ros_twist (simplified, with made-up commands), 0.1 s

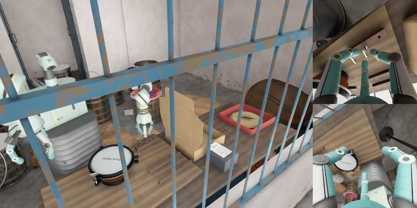R 560 -276 406, 0 0 -100, -94 -34 -1, 91, tips 0 -54 146, 47 27 147, -47 26 147. L 476 285 114, 0 0 -100, 25 97 0, 29, tips 0 23 147, 20 -11 146, -19 -11 147. Base. Camera 1201 -371 822, -61 65 -46, 75 66 -6

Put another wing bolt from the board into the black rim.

right_twist: {linear: {x: 0.000, y: 0.000, z: 0.000}, angular: {x: 0.00, y: 0.00, z: 0.00}}
right_gripper: {position: 0.092}
right_thumb: {thumb_x: 0.000, thumb_y: 0.000, thumb_z: 0.000}
right_index: {index_x: 0.000, index_y: 0.000, index_z: 0.000}
right_middle: {middle_x: 0.000, middle_y: 0.000, middle_z: 0.000}
left_twist: {linear: {x: 0.002, y: -0.024, z: -0.061}, angular: {x: 0.08, y: -0.02, z: -0.53}}
left_gripper: {position: 0.029}
left_thumb: {thumb_x: 0.000, thumb_y: 0.000, thumb_z: 0.000}
left_index: {index_x: 0.000, index_y: 0.000, index_z: 0.000}
left_middle: {middle_x: 0.000, middle_y: 0.000, middle_z: 0.000}
cmd_vel: {linear: {x: 0.000, y: 0.000}, angular: {z: 0.00}}
